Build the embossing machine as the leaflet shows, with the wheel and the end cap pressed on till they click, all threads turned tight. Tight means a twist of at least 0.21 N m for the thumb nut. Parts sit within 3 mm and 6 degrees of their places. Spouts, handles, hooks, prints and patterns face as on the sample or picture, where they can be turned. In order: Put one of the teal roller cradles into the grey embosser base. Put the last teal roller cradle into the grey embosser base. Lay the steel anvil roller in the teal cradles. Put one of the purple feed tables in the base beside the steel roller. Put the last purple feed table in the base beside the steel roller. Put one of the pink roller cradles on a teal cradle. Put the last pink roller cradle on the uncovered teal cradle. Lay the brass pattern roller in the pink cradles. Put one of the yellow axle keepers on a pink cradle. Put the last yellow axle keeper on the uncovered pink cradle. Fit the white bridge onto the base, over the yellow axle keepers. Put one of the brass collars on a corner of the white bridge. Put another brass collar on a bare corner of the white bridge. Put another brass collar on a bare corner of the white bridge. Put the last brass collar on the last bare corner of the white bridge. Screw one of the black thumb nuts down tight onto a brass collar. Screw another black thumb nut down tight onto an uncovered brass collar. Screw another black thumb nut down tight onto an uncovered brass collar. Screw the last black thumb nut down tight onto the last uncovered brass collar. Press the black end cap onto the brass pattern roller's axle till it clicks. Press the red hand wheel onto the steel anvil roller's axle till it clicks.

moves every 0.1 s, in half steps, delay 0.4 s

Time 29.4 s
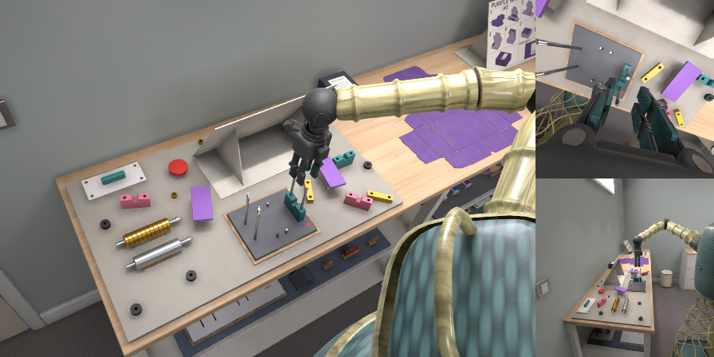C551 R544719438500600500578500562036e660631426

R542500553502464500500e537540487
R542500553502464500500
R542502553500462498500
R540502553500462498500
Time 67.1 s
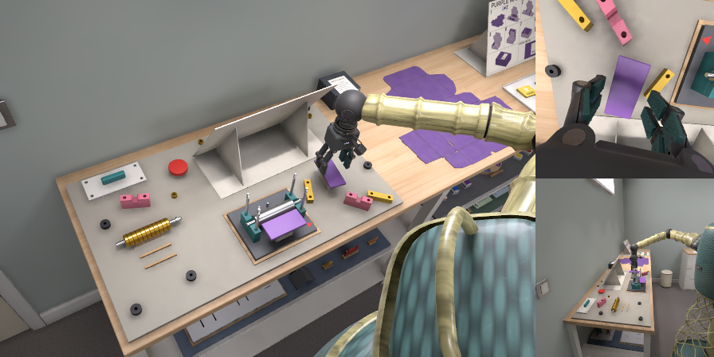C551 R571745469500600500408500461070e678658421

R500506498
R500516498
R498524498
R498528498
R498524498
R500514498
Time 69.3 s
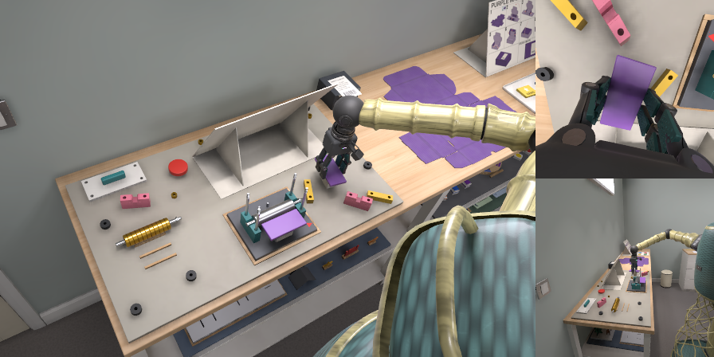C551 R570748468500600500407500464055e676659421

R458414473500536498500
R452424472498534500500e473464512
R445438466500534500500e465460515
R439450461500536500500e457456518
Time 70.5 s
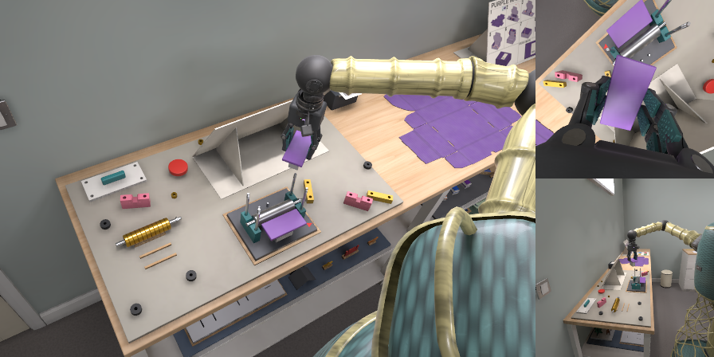C551 R537707448501600500408500539055e654633429

R481580488498534502500
R492588495500532500500e473522516
R500584498500528500500
R502572500500524502500
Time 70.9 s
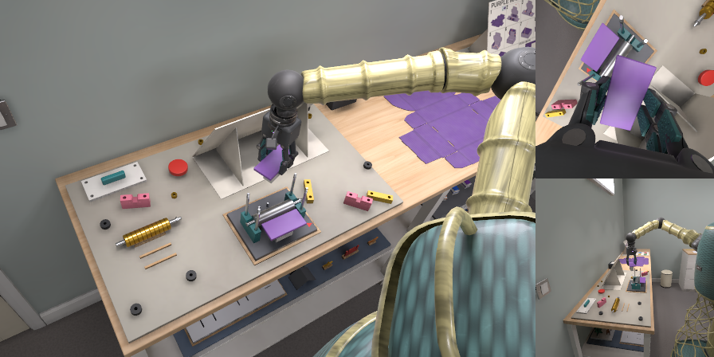C551 R523713439500600501422500562055e640627434

R502556500502518502500
R500544498502512500500
R500530498500506500500e495516506
R500518500
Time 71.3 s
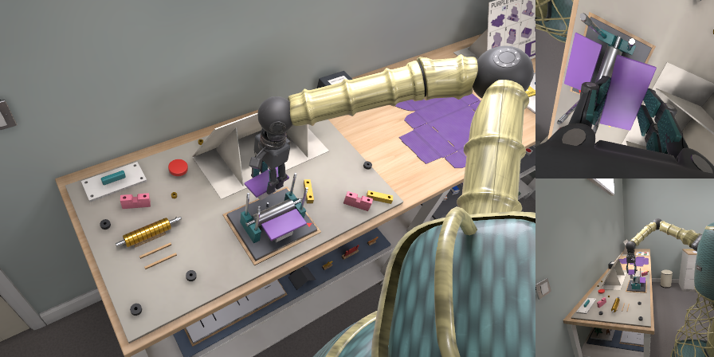C551 R520731437500600499439501579055e632631437

R502506502
R500500500
hold
hold
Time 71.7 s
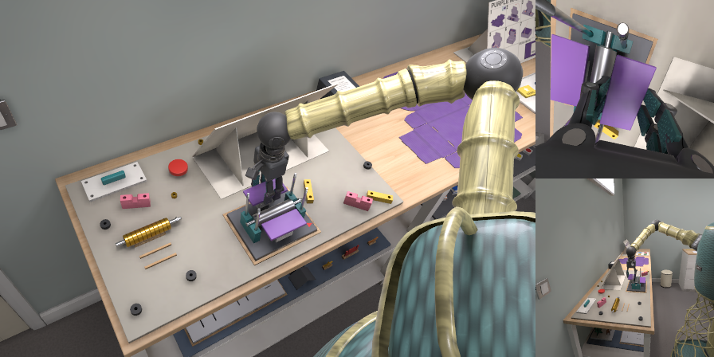C551 R520742437500600500447500585055e630634439

hold
hold
hold
hold
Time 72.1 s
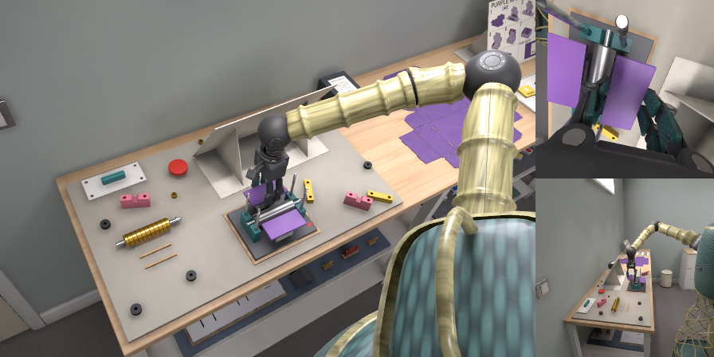C551 R520743437500600500447500585055e630635439

hold
R500502498
R500506498
R500508498
R500508500
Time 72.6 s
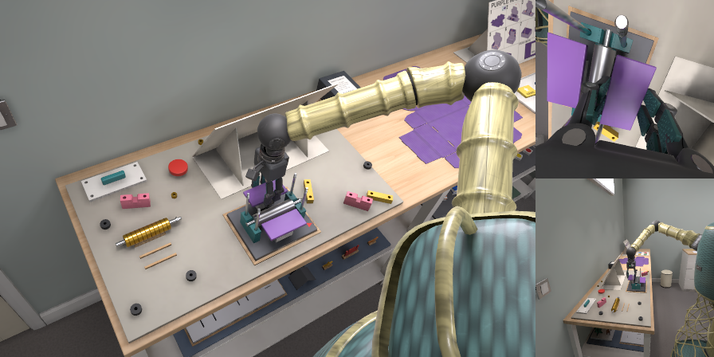C551 R520743438500600500447500585055e630635439

R500510500
R500510498
R500508498
R500508498
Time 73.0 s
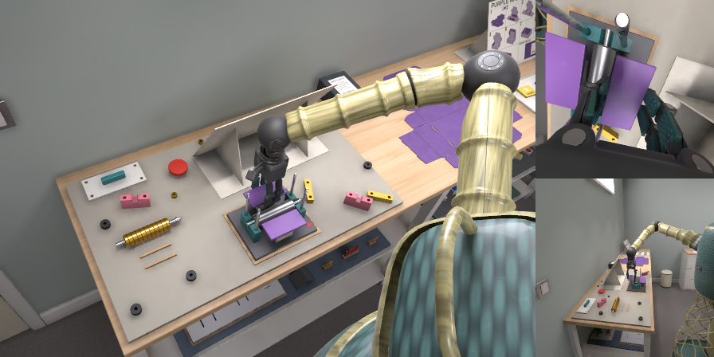C551 R520744437500600500447500585055e629635439

R500508498
R500506500
hold
hold
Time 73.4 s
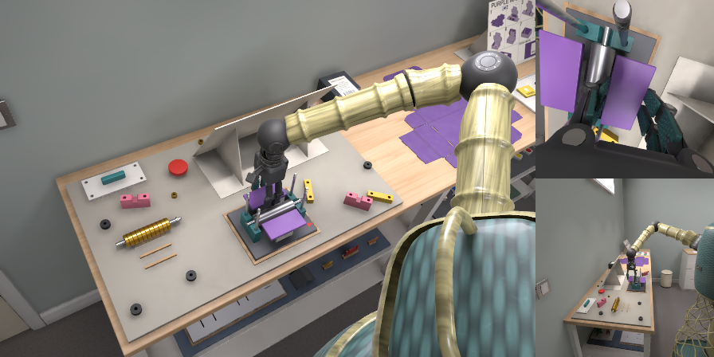C551 R520747437500600500447500585055e628636440

hold
R498500498500500500510
R498500498500500500505
hold
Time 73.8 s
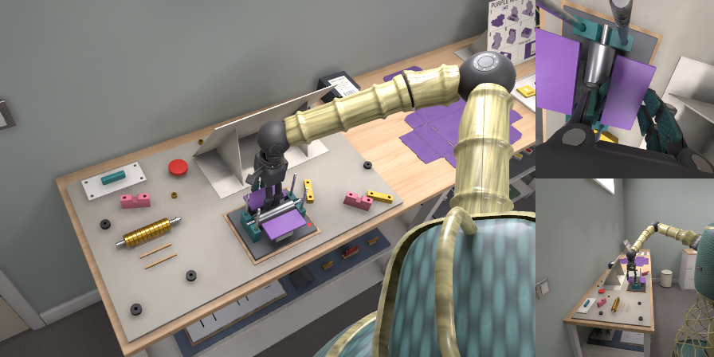C551 R521748438500600500447500585055e628636440

hold
R500494498
R500484498
R500466498
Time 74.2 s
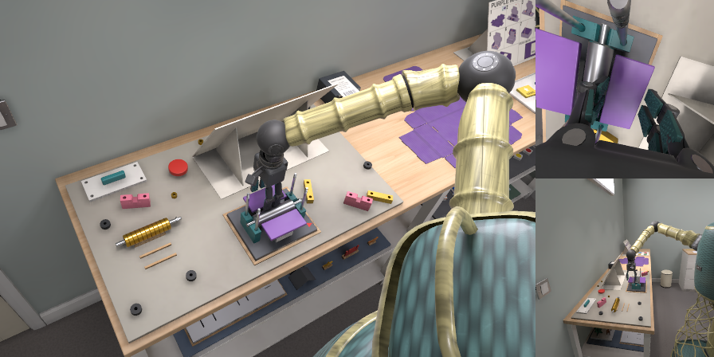C551 R520748438500600500447500585060e628636440

R500444498e517484491
R502426500e527482488
R508412501500502498500e531474483
R526416504500508498475e547480480
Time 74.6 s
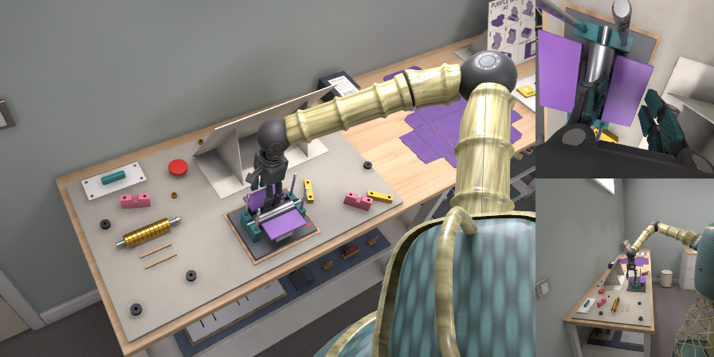C551 R520746437500600500447500585061e628635440

R551434506500516500500e570494474
R575454510500524500500e592516470
R593468514500528500500e605536465
R604482518500532498500e615550460
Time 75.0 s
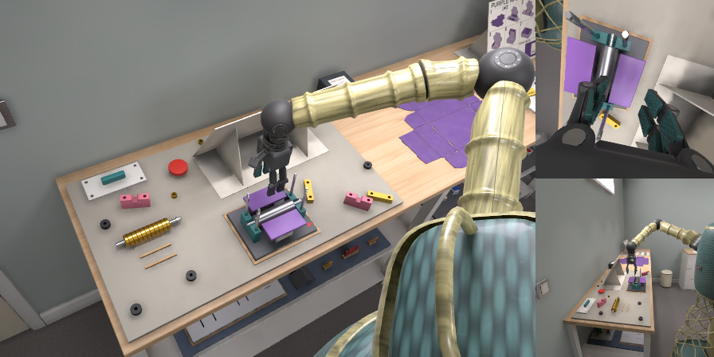C551 R522729438500600500448500585060e634631437

R608492517500534498500e613566457
R606506515500534498500e608578453
R604524516500534498500e598594452
R599542514500534498500
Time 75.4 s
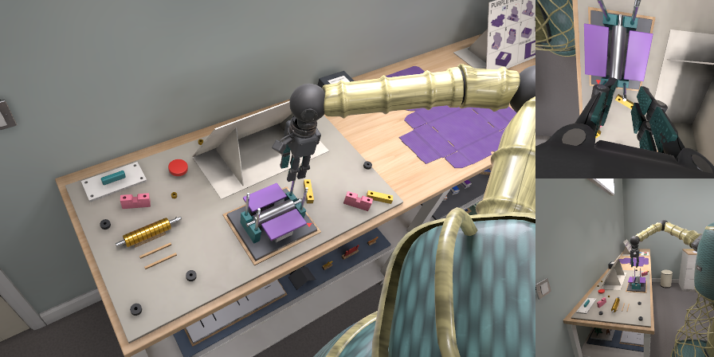C551 R539720440499600500465499594036e654634430

R593556514500534498500
R587564513500534498500
R585568513500532498500
R579566512500530498500
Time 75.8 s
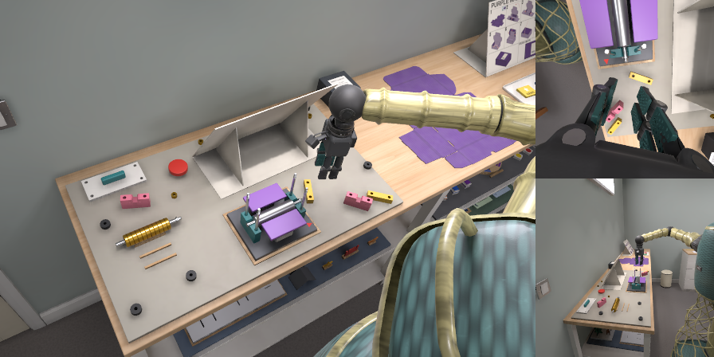C551 R562722444499600500490500599036e678652420

R571560510500528498500
R557552507500522498500
R541546505502514498500
R522536502502510498500
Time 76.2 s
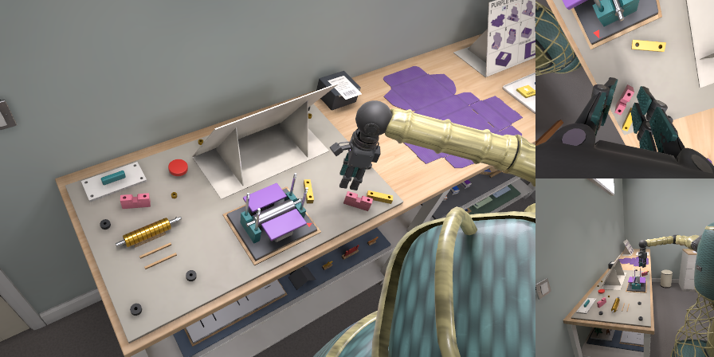C551 R581736447499600500514500599036e693676407

R510526499
R502514500
hold
hold
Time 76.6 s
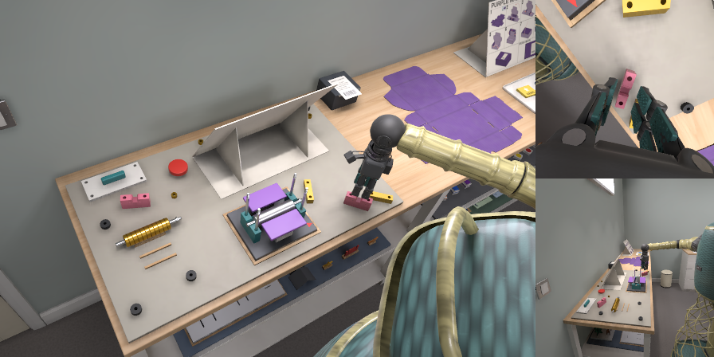C551 R592747449499600500528500596036e701690396

hold
hold
hold
hold
R498510500
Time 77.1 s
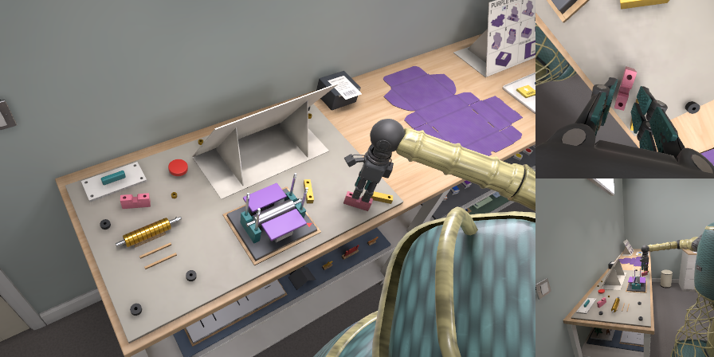C551 R593749449499600500530500596036e701691395

R498522498
R500530498
R500536500
R500530500
R500520498
R500510498
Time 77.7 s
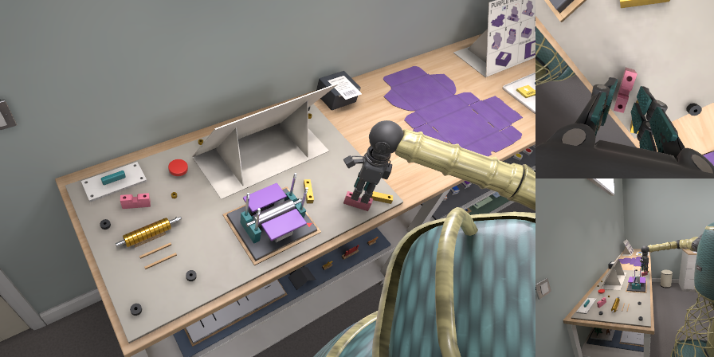C551 R593752449499600500529500596036e701691395

hold
hold
R498498498500500498473
hold
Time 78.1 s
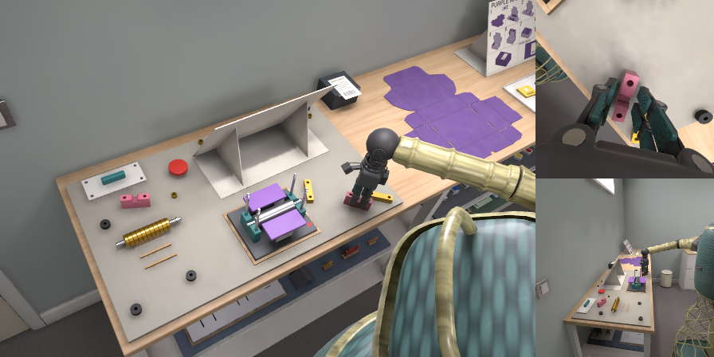C551 R593758449499600500530500596036e701690396

R498498500500500500500
hold
hold
R498490498
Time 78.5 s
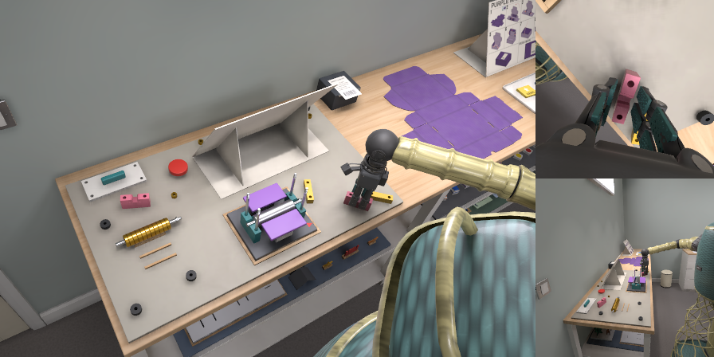C551 R593759449500600500529500596029e701689396

R494476497500502500500
R479460494500510500500
R461446489500518500500
R443432487500524500500
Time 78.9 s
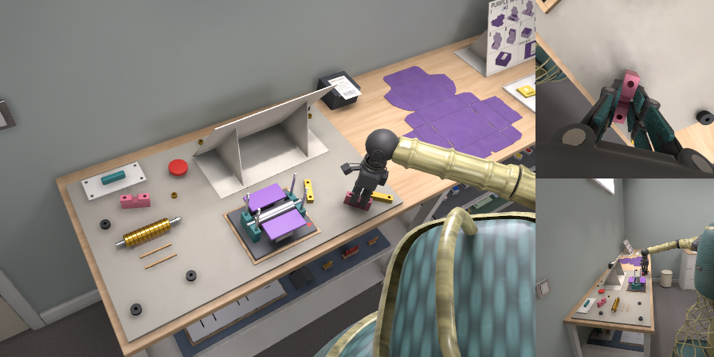C551 R593759449500600500530500596020e701689396

R430422482500528500500
R426416480500530500500
R426416480500532500500
R426418480500532500500
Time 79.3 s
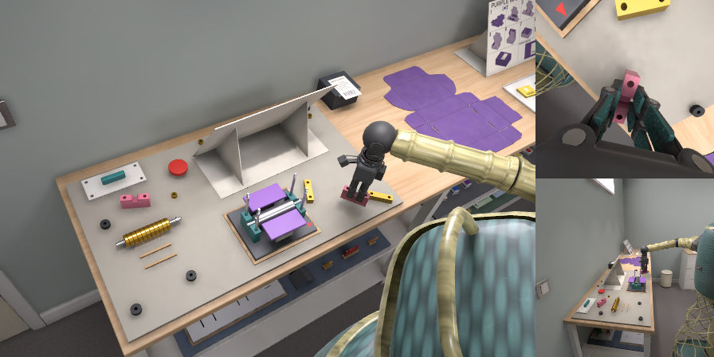C551 R587749448500600500539500592020e699686399

R428418482498532500500
R426420482498532502500
R424428480500532502500
R424450478500530500500
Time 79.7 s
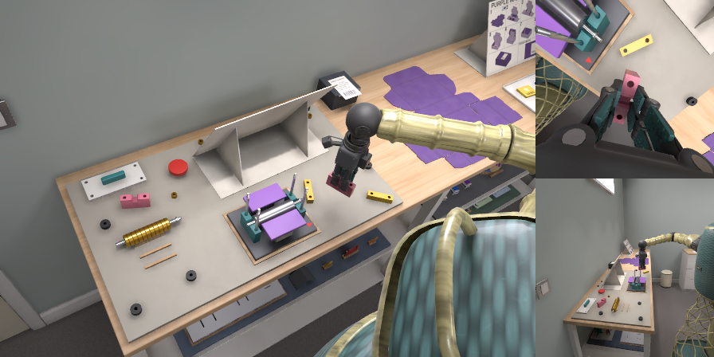C551 R571731444500600501559499581020e689668411

R426474480500526500500
R439494485500518502500
R457506490500512502500
R477514494498508502500
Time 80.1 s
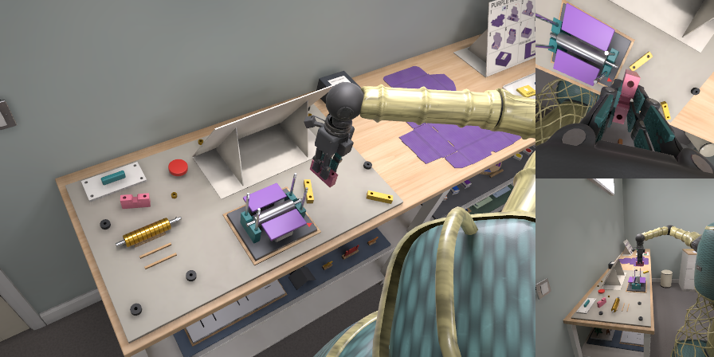C551 R555715439500600500577500564020e676648420

R492514497
R498510498
R500502500
hold
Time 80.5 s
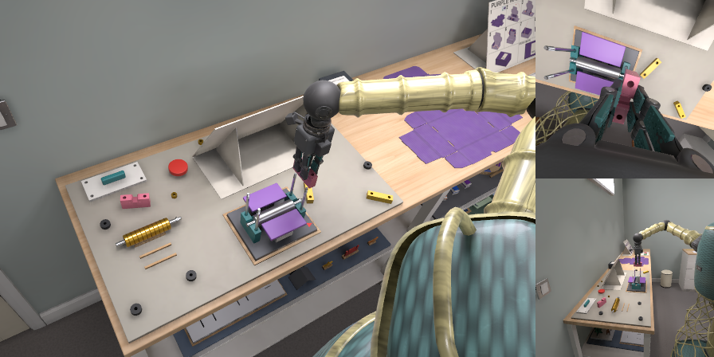C551 R544715436500600500584499554020e662634426

hold
hold
hold
hold
R500500498
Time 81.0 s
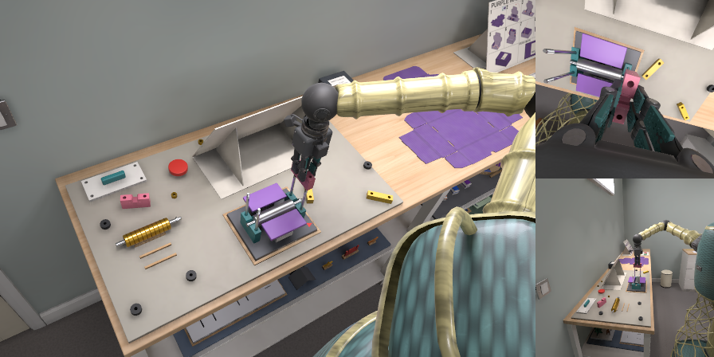C551 R543716436500600500585500553020e661634426

R500504498
R500508498
R498508498
R498508498
R500510500502500500500
R500510500
R500508498
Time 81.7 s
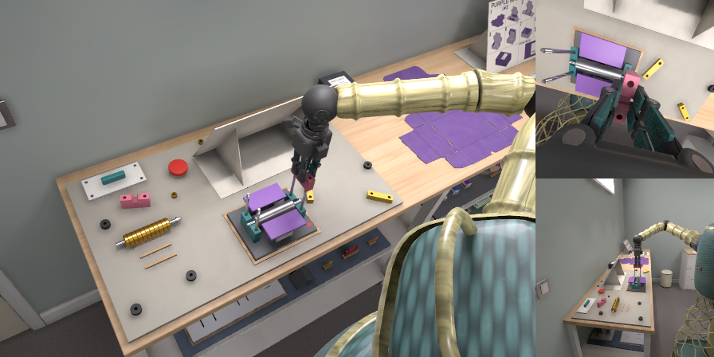C551 R543718436500600500585500553020e661634427

R498508498
R498510498
R500510500
R500510500
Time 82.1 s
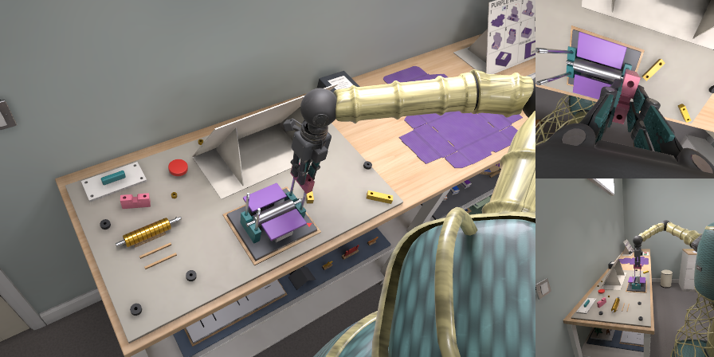C551 R543720436500600500585500553020e660635427

R500508498
R500508498
hold
hold
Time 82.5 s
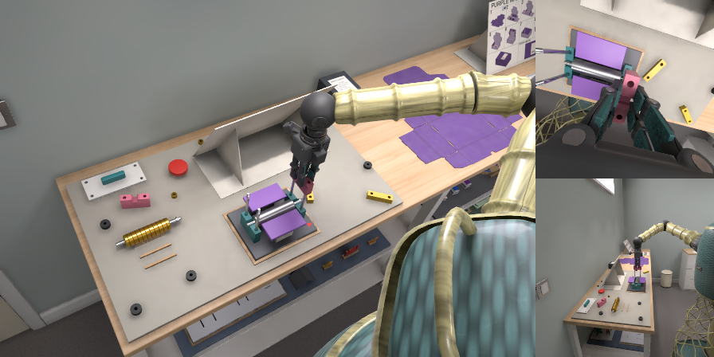C551 R543722436500600500585500553020e660635427

hold
R498508498
R498520498
R500536500
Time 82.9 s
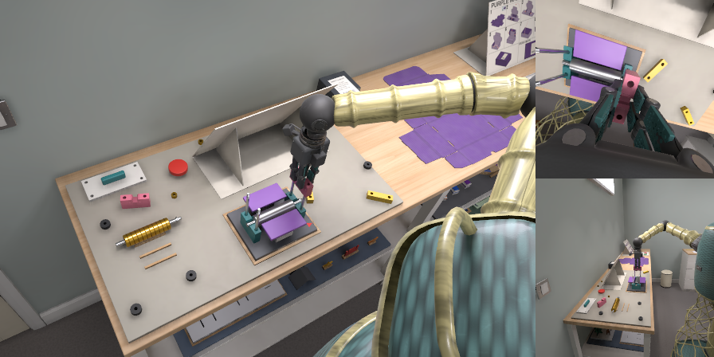C551 R543724436500600500585500553020e659635428

R500550500e491518511
R500556498
R500552498
R500542498
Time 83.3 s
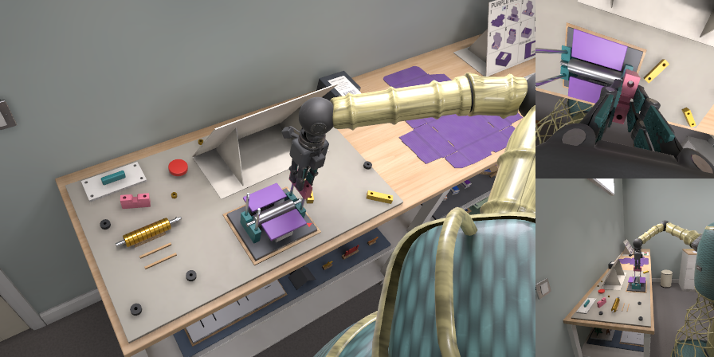C551 R543727436500600500585500553020e658635428

R500528498
R500518498
R500512500
R500506500
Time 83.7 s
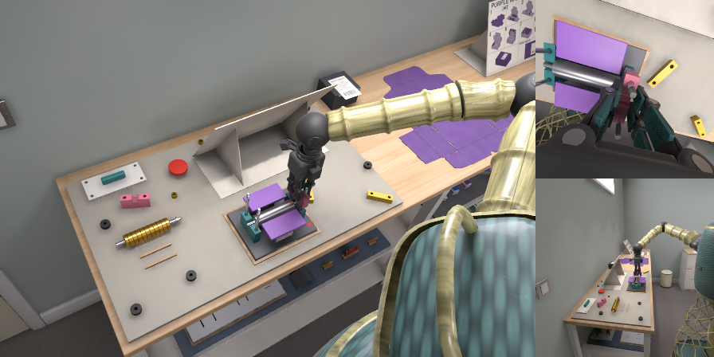C551 R543739436500600500585500553020e656638430

hold
hold
R500500500500500500500
hold
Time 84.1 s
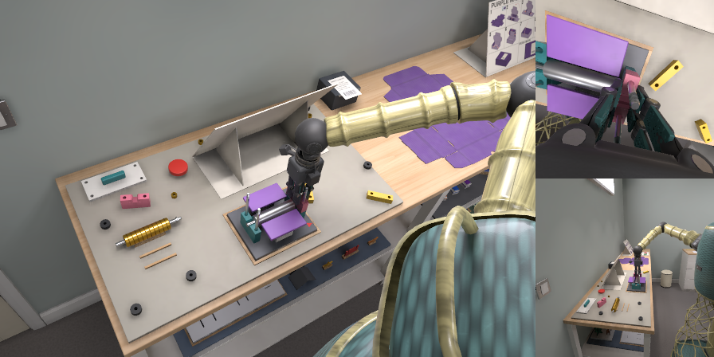C551 R543743436500600500585500553020e654639431

hold
hold
R500498498500500500500
hold
hold
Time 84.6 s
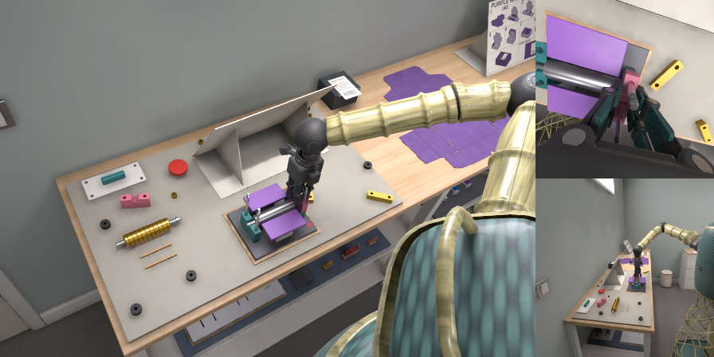C551 R543743436500600499585501553020e655639431

hold
R498500500500500500512
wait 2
R500498498
R500496498
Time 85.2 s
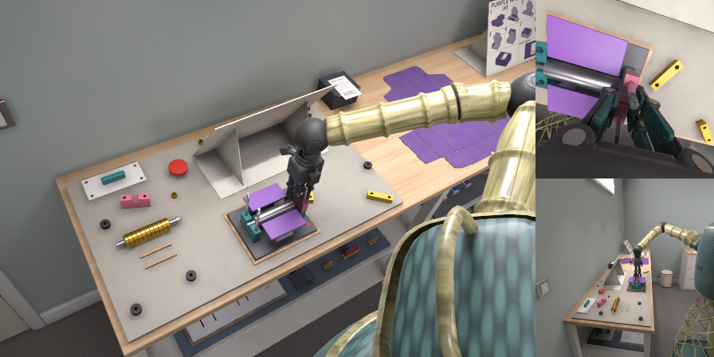C551 R543743436499600499585501553020e655639431

R500490498502500500500
R500478498
R498456498
R498438498500500498504
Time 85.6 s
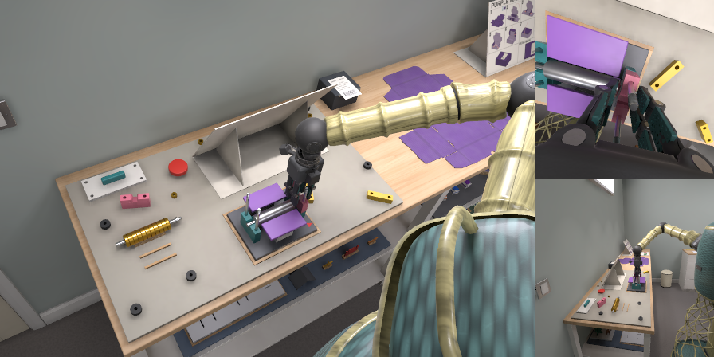C551 R543743436499600499585501553032e655639431

R500426498e517484487
R498426498500498500500e517488487
R496436498500494500500e509488491
R490454499500490500500
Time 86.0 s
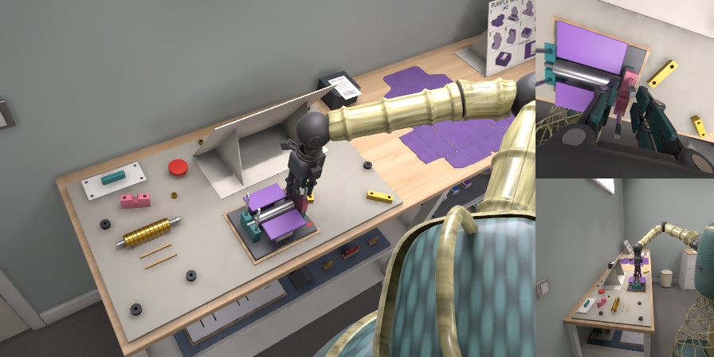C551 R543736436499600500585501553032e656638430

R470476500500488500500
R448490498500484498500
R424496498500480498500
R405498498500476500500e398462528
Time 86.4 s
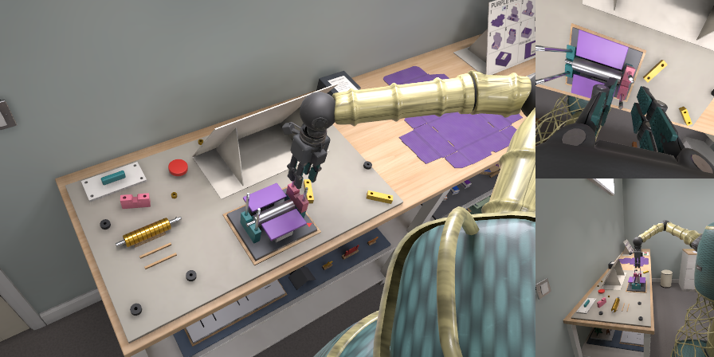C551 R543721436499600500583500556036e659635428

R397500496500474500500e392468527
R393500497500472502500e388474523
R392500499500472502500e389480519
R391500497500472502500e391486515
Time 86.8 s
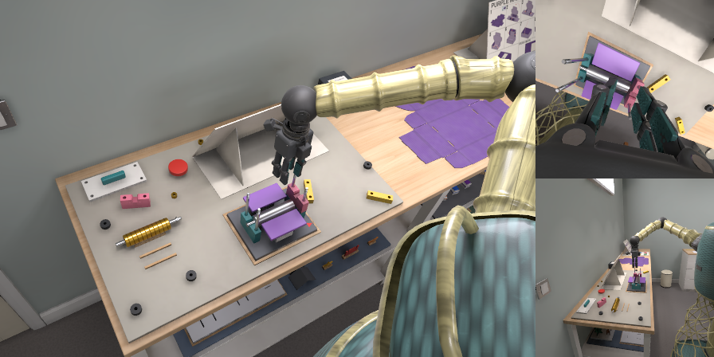C551 R530719436500600500575500566036e647627431

R391500497500472502500e393492511
R394500499500472502500e394494507
R394500499500472502500e398502504
R391502497502470502500e398510502
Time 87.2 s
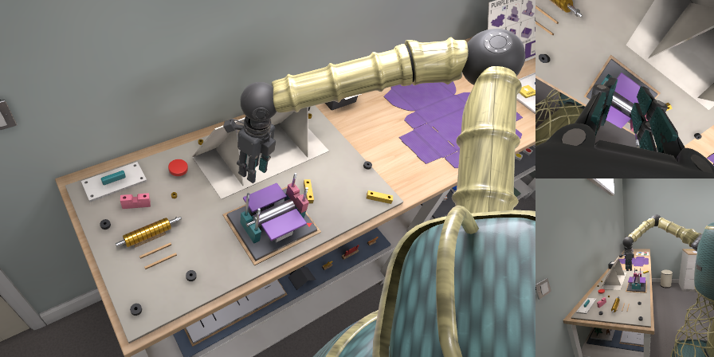C551 R507719436501600500559500580036e623621436

R393508497502470502500e398516500
R396516499500472502500e400520498
R398526498500472502500e401528496
R400536500500470502500e403536494
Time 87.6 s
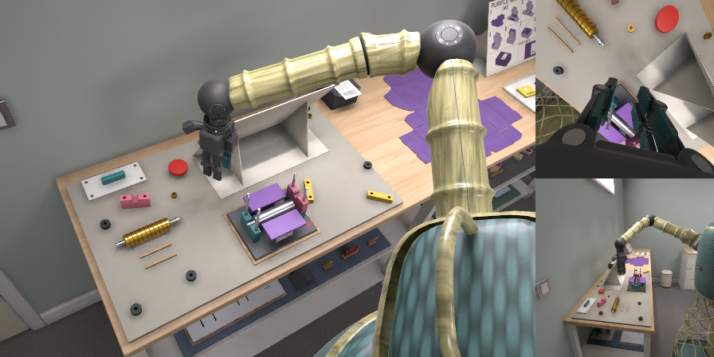C551 R483719436501600499541500591036e599620438

R404546500502470502500e407542492
R410554499502470502500e411550491
R414560499500472502500
R418562501500474502500
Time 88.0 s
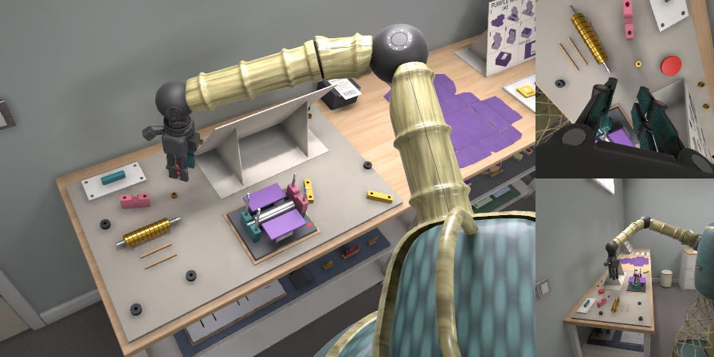C551 R460724435501600499519501598036e576624438

R428558500502476502500
R440550499502478502500
R456542500502484502500e459542489
R472536502502490502500
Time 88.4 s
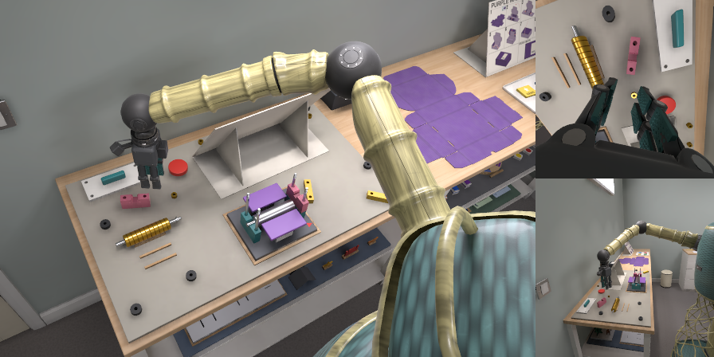C551 R440736435501600499498501600036e555635436

R488528503
R498518502
R500508500
hold
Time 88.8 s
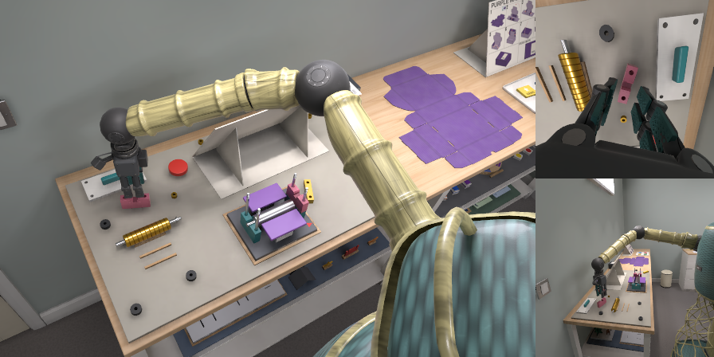C551 R428746434501600499483501599036e541645432

hold
hold
hold
R502508500
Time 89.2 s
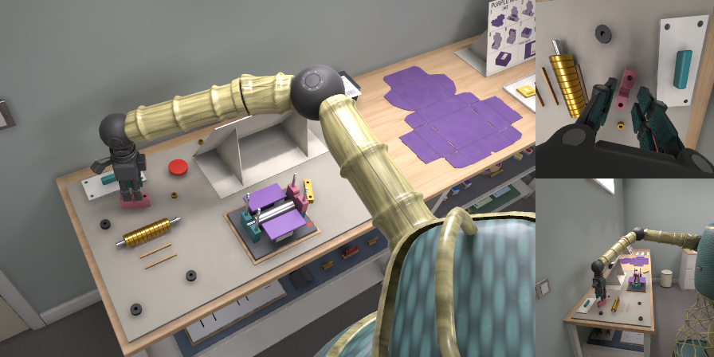C551 R427750435500600500482500598036e539648431

R502520500
R500532500
R500536500
R500530500e498522502
R500520500
R500510500
